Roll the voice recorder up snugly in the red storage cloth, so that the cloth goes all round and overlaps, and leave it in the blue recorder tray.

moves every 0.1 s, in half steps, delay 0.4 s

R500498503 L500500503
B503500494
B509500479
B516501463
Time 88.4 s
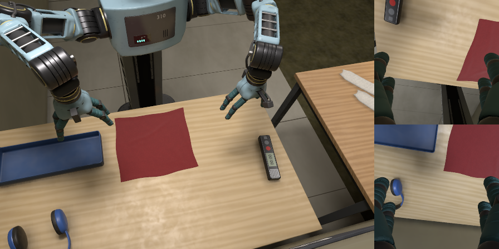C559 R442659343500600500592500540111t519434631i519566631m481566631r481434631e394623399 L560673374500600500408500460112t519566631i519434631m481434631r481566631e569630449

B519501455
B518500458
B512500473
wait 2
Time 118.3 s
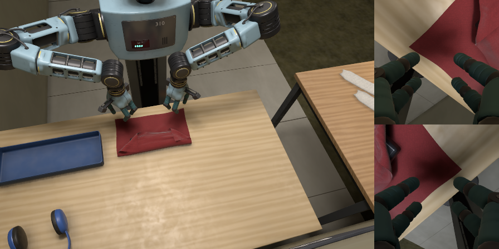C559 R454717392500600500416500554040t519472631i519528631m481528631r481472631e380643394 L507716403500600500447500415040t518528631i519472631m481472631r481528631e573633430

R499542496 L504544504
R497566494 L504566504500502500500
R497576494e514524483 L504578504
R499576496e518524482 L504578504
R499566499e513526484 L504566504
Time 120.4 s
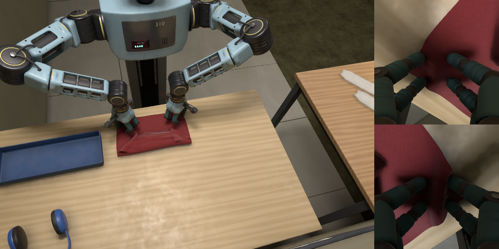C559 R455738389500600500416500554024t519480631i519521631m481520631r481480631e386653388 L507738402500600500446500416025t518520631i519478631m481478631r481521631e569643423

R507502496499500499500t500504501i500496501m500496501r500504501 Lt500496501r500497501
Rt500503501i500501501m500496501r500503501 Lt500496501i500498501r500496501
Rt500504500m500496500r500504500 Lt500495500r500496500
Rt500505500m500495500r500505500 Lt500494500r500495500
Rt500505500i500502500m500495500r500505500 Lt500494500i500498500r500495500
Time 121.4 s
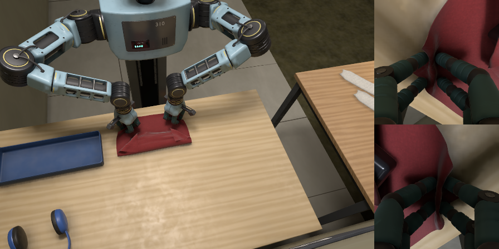C559 R458738387500600500416500554006t519493631i519516631m481509631r481492631e388653387 L505738400500600500446500416007t518506632i519482631m481479631r481508631e567644421

Rt500520489i500471485m500471481r500530481 Lt500479489i500529486m500529487r500474482
Rt500523484i500465477m500463471r500538471 Lt500476484i500535479m500536480r500468474
Rt500523485m500463472 Lm500532481
Ri500466478
R499502501499502501500 L501500501500498500500
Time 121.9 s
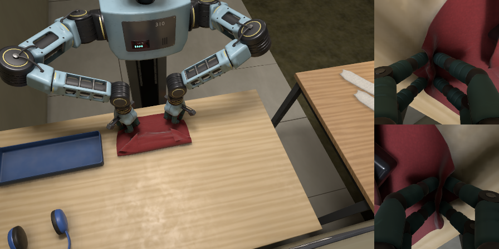C559 R458738387501600500416501554000t519497630i519514630m481508632r481493632e388653387 L505738400500600500446500416001t519502630i519484630m481481630r481502630e567644421

R500496497499512501500 L504492496500488500500
R503488492500524503500 L506484489500476500500
R503480486499536501500 L507474482500466500500
R504474484500540500500 L507470479500460500500
R503472483500544500500 L510468479500456500500
R504472482500544500500 L508470477500456500500
R506474480500544500500r500537472 L508470475500456500500r500470476
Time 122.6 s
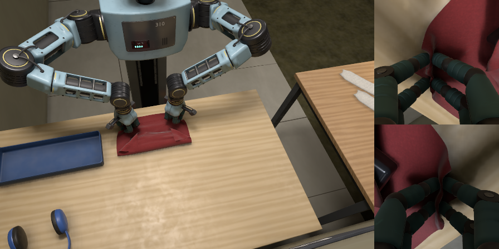C559 R458737386500600500419500559000t518498630i519513630m481507631r481493632e388653387 L505737399500600500451500413000t519501630i519485630m481484629r481500629e567644422

R507476479499544501500e507484499 L510472473500456500500
R506476477499544501500 L510474470499456499500
R506478477500544500500 L508478472500456500500
R504480476500544500500 L510480470500456500500
R506484475500544500500 L510480467500456500500
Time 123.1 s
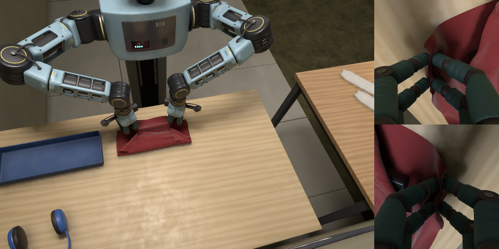C559 R459732382500600500443500582000t518498630i519513630m481507631r481493632e387651387 L507731393500600500482500402000t518501630i519485630m481484629r481500629e569641423

R506484472499544501500 L510482467499456499500
R507486470499544501500 L511486466499456499500
R507490470500544500500 L511490466499456499500e486494494
R507492470500544500500 L513494465500456500500e484496493
R506496469500544500500 L511498463500456500500e484500490
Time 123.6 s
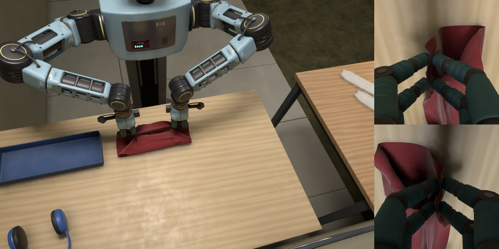C559 R460727376500600500474500596000t518498630i519513630m481507631r481493631e388649387 L509726386499600500516500401000t518501630i519485630m481484629r481500629e568639424

R506500469499544501500 L511502463500456500500
R506506469499544501500 L513508465499456499500
R506510472499544501500 L514514466499456499500
R504514473499544499500 L514518469499456499500
R506514475499542499500 L511520472500458500500
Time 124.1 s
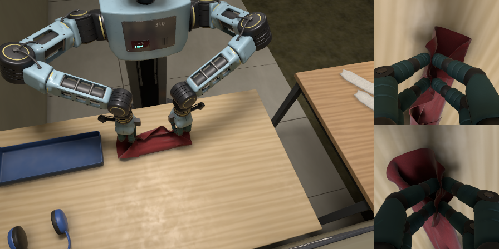C559 R462725369500600500508500600000t518498630i519513630m481507631r481493631e391648386 L511724378500600500548500412000t518501630i519486630m481484629r481500629e565638422

R504516479499540499500e518502493 L510522476500460500500
R503514483500534500500 L508518480500466500500
R503508489 L507512487497478500500
R501502496500510500500
L501500501
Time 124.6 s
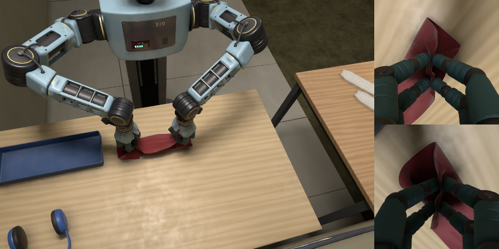C559 R463727362500600500540500591000t518498630i519513630m481507631r481493631e394649384 L513727370500600501575500434000t517501630i519486630m481484629r481500629e562641420

L500498503500500500500
hold
hold
Rt501521486i500468479m500465474r500535473 Lt501479485i500533480m500531482r500472477
Rt501504497i500483492m500482489r500518489 Lt501493494i500520490m500519491r500487490
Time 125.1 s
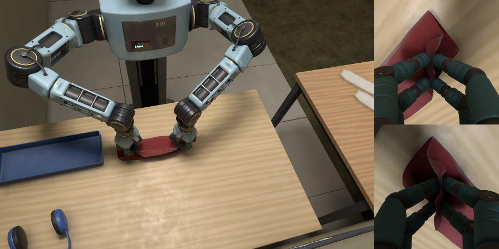C559 R464729359500600500554500584000t518498630i519513630m481507631r481493631e396649384 L514729367500600500584500446000t517501630i519486630m481484629r481500629e561642419

Rt501472503i500516502m500518501r500481501 Lt501517501i500495500m500495500r500517501
Rt501457503i500537502m500539501r500458501 Lt501535502i500478502m500479502r500536503
Rt500452500i500543501m500548499r500451499 Lt501535502i500472502m500475502r500540502
Rt500471498i500530499m500534498r500466498 Lt501524500i500478502r500528501
Rt500488498m500516498r500485498 Lt500509499i500490500m500491500r500512499
Ri500504499r500496499
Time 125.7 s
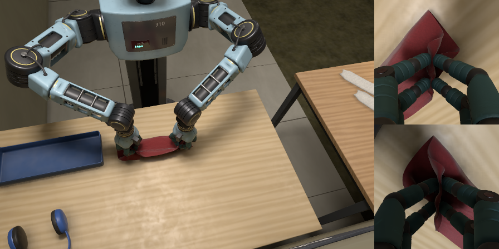C559 R463729359500600500554500584002t518493630i519512629m481509631r481492631e395649384 L514729367500600500584500446000t517504629i519487629m481485629r481502628e561642419

R500496503499498501500 L500498503
R500486503499490501500 L500490503500504500500
R501472504500482500500 L501478504500506500500
R504456504500472500500 L504462504500512500500
R510448507500464500500 L507450507500516500500
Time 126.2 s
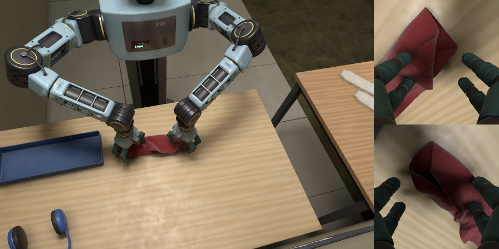C559 R463729359500600500554500584087t518448631i519552631m481552631r481448631e395649384 L514729367500600500584500446060t518538631i519462631m481462631r481538631e561642419

R524450513500458500500 L518442513500520500500
R538458518500456500500 L533444521500522500500
R550472524500456500500 L550452532500522500500
R555482527500456500500 L561462541500524500500
R558490530500456500500 L567470544500526500500
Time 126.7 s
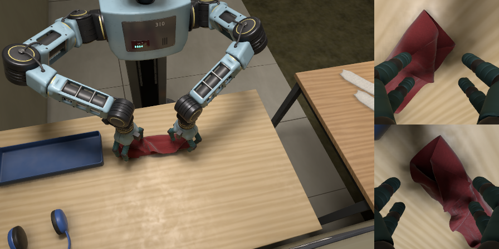C559 R464723360499600500541500591087t518448631i519552631m481552631r481448631e395647385 L515724367500600500581500441061t518538631i519462631m481462631r481538631e562640420

R559492528499458499500 L567472544500526500500
R555494527500460500500 L561476541501522499500
R551494525501462499500 L551480534501518499500
R541496521501468499500 L540486525501514499500
R528496514500478497500 L527490518501510499500
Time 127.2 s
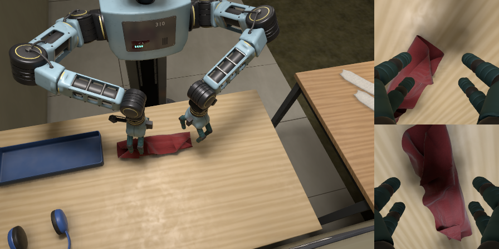C559 R474717364499600500508500600087t518448631i519552631m481552631r481448631e402645383 L526714373500600499569500427061t518538631i519462631m481462631r481538631e573635429

R514496508499488499500 L514494511
hold
hold
R499500501
hold
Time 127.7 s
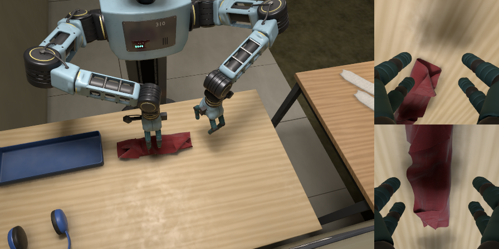C559 R485716369499600500481500598087t518448631i519552631m481552631r481448631e411645381 L537710380500600500558500419061t518538631i519462631m481462631r481538631e582635439

hold
hold
L499498501
hold
R497500500
L499498501
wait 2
R499514504
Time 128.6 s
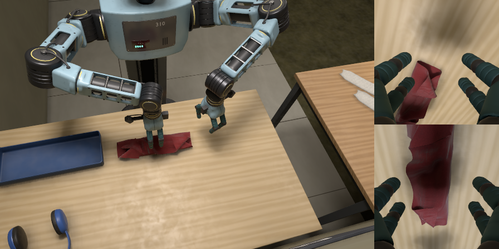C559 R486716369500600499478500598087t518448631i519552631m481552631r481448631e412645381 L537709380500600500558500418061t518538631i519462631m481462631r481538631e583635439

R500530503
R499552501e511518494
R500568500501502499500e513524493
R499574501
R497570503
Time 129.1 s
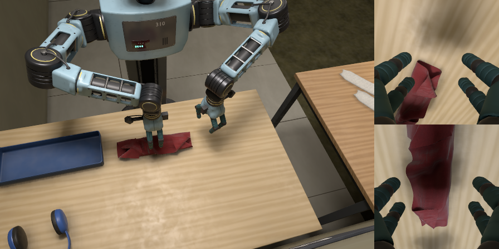C559 R486717369500600499479500598087t518448631i519552631m481552631r481448631e412645381 L537709380500600500558500418061t518538631i519462631m481462631r481538631e583635439

R497558503
R499546501
R499528501
hold
hold
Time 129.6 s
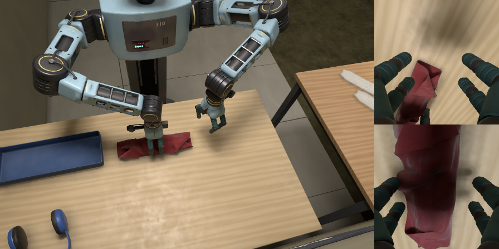C559 R486732369500600500479500598087t518448631i519552631m481552631r481448631e414651379 L537709380500600500557500418061t518538631i519462631m481462631r481538631e582635439

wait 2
Rt500512500i500488500m500489500r500512500
hold
Rt500511500i500488500m500489500r500512500
Rt500511500i500488500m500489500r500512500
Rt500512500i500488500m500489500r500512500
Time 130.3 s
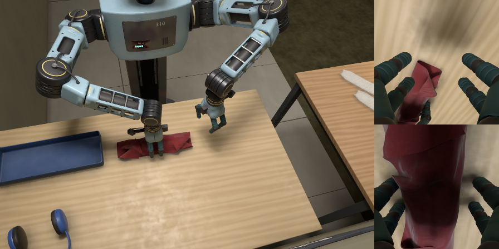C559 R486737369500600500479500598087t518448631i519552631m481552631r481448631e415654379 L537709380500600500558500418061t518538631i519462631m481462631r481538631e583635439

Rt500512500i500488500m500489500r500512500
Rt500510500i500489500m500488500r500511500
Rt500505500i500495500m500495500r500505500
Rt500501499i500499499m500494499r500506499
Rt500507498i500490498m500490498r500510498
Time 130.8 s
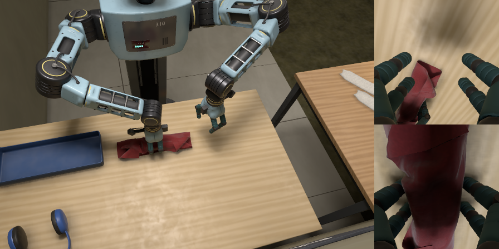C559 R486737369500600500479500598053t518466631i519535631m481537631r481464631e415654379 L537709380500600500558500418061t518538631i519462631m481462631r481538631e583635439

Rt500518495i500474493m500474492r500526492
Rt500527490i500461484m500461483r500539483
Rt500529489i500457482m500457481r500542481
hold
hold
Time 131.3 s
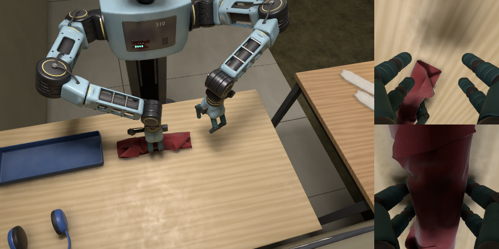C559 R486737369500600500479500598046t518470631i519532631m481532632r481469632e415654379 L537709380500600500558500418061t518538631i519462631m481462631r481538631e583635439

R499496501i500457481
R500480503
R499458501
R499430501
R492408500500498500500
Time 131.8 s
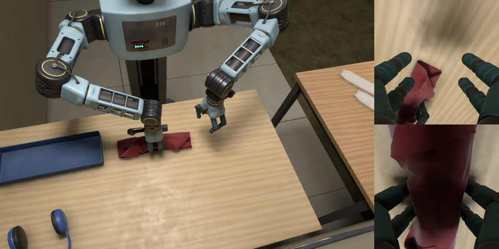C559 R486737369500600500479500598044t518472630i519533631m481531632r481470631e415654379 L537709380500600500558500418061t518538631i519462631m481462631r481538631e583635439

R467404496
R439414490
R408444485500498500500
R385472482 L496498501500502500500
R373490480e391506538
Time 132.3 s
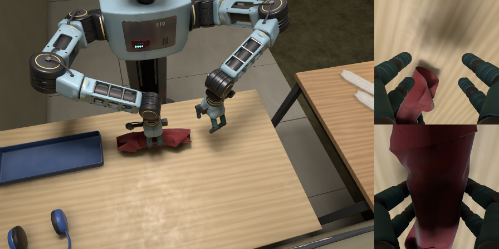C559 R485724369500600500479500598044t518473630i519533631m481531632r481470631e413649380 L537709380500600500558500418061t518538631i519462631m481462631r481538631e583635439

R368496479500498503500e395510545
R370498478e401516551 Le496496499
R371500479500498503500e405524555
R370500480e411528561
R368500479500498500500e421530565
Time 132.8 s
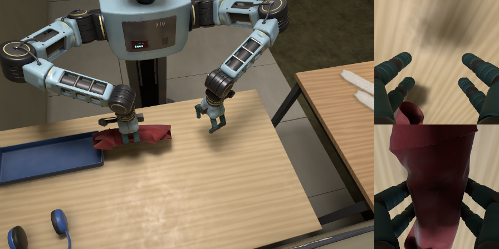C559 R463715365501600500478500597044t518473630i519533631m481531632r481470631e393646386 L537709380500600500557500418061t518538631i519462631m481462631r481538631e583635439

R370500478
R370498478500498503500
R370498478500498503500
R371498479500498503500
R374502479
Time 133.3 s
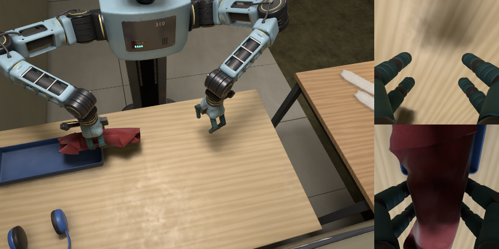C559 R434715360501600500476500597044t518473630i519533631m481531632r481470631e371651399 L537709380500600500557500418061t518538631i519462631m481462631r481538631e582634439

R384506483500498503500
R414520487
R450530493
R480526497 L503500503
hold
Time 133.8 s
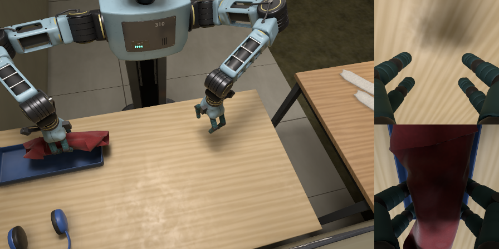C559 R406715355501600500475500597044t518473630i519533631m481531632r481470631e359659414 L537709380500600500557500418061t518538631i519462631m481462631r481538631e582635439

hold
R500498503
hold
hold
hold
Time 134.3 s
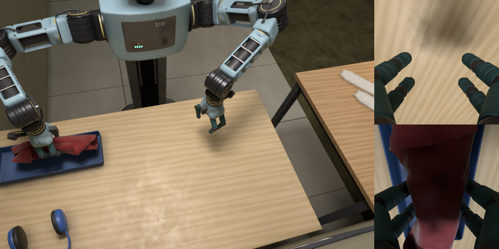C559 R397720354500600500474499597044t518473630i519533631m481531632r481470631e356663419 L537709380500600500557500418061t518538631i519462631m481462631r481538631e582635439

R503496503
hold
R504496504
R503496503
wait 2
R501516499
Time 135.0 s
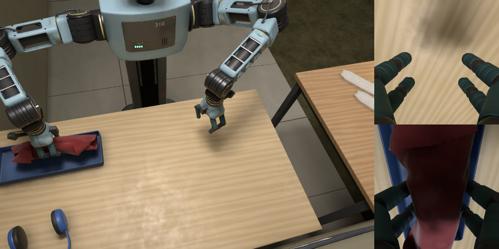C559 R397720354500600500474500597044t518473630i519533631m481531632r481470631e356663419 L537709380500600500557500418061t518538631i519462631m481462631r481538631e582635439

R503536494499502499500
R503556492
R503564492499504499500
R503562497
R501552501
R501530501
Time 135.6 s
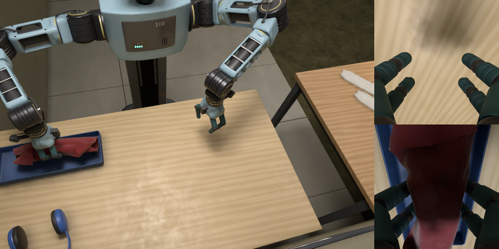C559 R397724353500600500475500597044t518473630i519533631m481531632r481470631e357663418 L537709380500600500557500418061t518538631i519462631m481462631r481538631e582635439

hold
R501500504
hold
hold
hold
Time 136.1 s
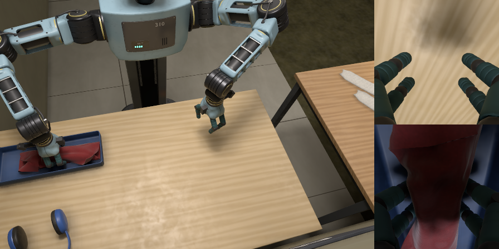C559 R397736352500600500476500597044t518473630i519533631m481531632r481470631e358663416 L537709380500600500557500418061t518538631i519462631m481462631r481538631e582635439

Rt500525491i500458483m500459482r500539483
Rt500514496i500471491m500472490r500526491
Rt500497500i500494499m500495498r500503499
Rt500487501i500507500m500509500r500490500
R501498501t501486501i500509500m500512500r500489500
Rt501488501i500511500m500512500r500488500
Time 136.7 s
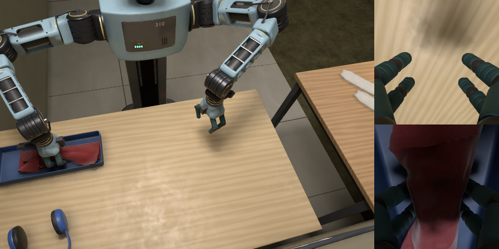C559 R397736352501600500476500597044t518473630i519533631m481531632r481470631e358663416 L537709380500600500557500418061t518538631i519462631m481462631r481538631e582635439

Rt500496500i500505500m500506500r500494500
Ri500501500m500501500r500499500
R500494503t500501500i500497500m500497500r500503500
R500482503t500505500i500492500m500491500r500509500
R500464503t500508500i500486499m500486499r500514499
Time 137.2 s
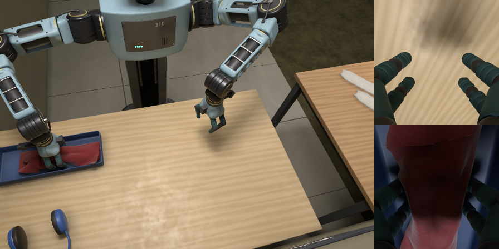C559 R397736352500600500476500597067t519458631i519541631m481541631r481458631e358663416 L537709380500600500557500418061t518538631i519462631m481462631r481538631e582635439

R503442503i500490499m500490499r500511499
R503426503t500506499i500493499m500493499
R501414501t500505500i500496500m500496500r500504500
R501406501t500501500i500503501m500504501r500496501
R503404503t500491501i500512501m500513501r500488501
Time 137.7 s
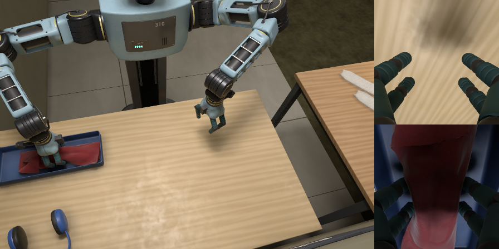C559 R397732352500600500476500597053t519464631i519533631m481532631r481467631e358663416 L537709380500600500557500418061t518538631i519462631m481462631r481538631e582635439

R503410503t500490500i500512500
R503426503m500509500
R501446501
R500470503
hold
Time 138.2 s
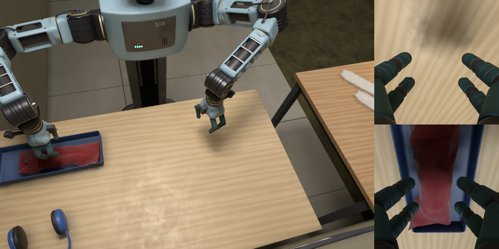C559 R397713352501600499476501597055t519464632i519535632m481535632r481465631e357662418 L537709380500600500557500418061t518538631i519462631m481462631r481538631e582635439

hold
hold
hold
hold
hold
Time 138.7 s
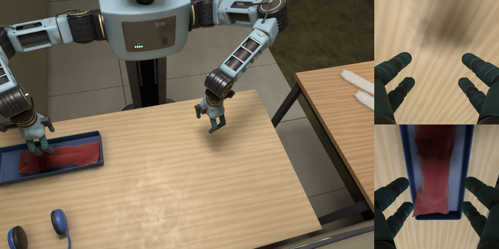C559 R397704352500600500476500597066t519459631i519541631m481541631r481459631e357660417 L537709380500600500557500418061t518538631i519462631m481462631r481538631e582635439

hold
hold
hold
hold
hold
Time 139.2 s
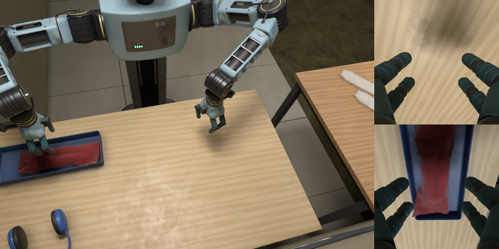C559 R397704352500600500476500597066t519459631i519541631m481541631r481459631e357660417 L537709380500600500557500418061t518538631i519462631m481462631r481538631e582635439

hold
hold
hold
hold
hold
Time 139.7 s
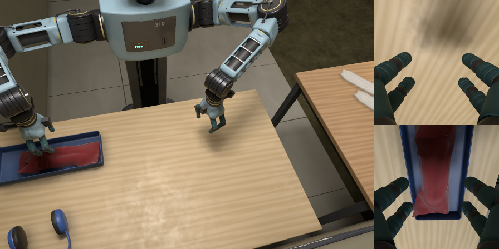C559 R397704352500600500476500597066t519459631i519541631m481541631r481459631e357660417 L537709380500600500557500418061t518538631i519462631m481462631r481538631e582635439

done
